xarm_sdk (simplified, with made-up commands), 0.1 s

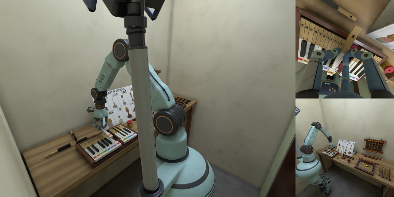R 459 75 107, 2 3 -100, -4 -100 -3, 6, tips 0 -18 146, 7 6 142, -3 6 144. Base. Camera -316 488 649, 61 -70 -37, -75 -66 1
arm.set_servo_cartesian([458.9, 74.8, 106.8, -178.0, -1.1, -2.6])
arm.set_gripper_position(38)
arm.move_thumb(0.0, -18.4, 145.6)
arm.move_index(6.7, 5.5, 142.0)
arm.move_middle(-3.2, 5.7, 143.8)
base.move(0.0, 0.0, 0.0)

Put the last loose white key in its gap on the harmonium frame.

arm.set_servo_cartesian([420.4, 39.2, 96.8, -178.4, -0.8, -3.1])
arm.set_gripper_position(95)
arm.move_thumb(0.0, 6.6, 131.6)
arm.move_index(-15.1, -9.2, 124.1)
arm.move_middle(20.5, -12.3, 121.0)
